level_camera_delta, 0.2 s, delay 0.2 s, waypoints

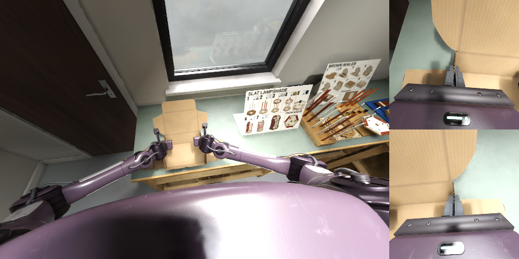R 42 719 385, -8 79 60, 99 0 14, 2. L -185 718 353, -9 79 61, 99 0 15, 2. Base. Head -8 58. Camera 788, 0 85 53, 100 0 0

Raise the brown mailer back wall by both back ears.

R503503487522499504498 L499504487523501503499 B500500500 E496498
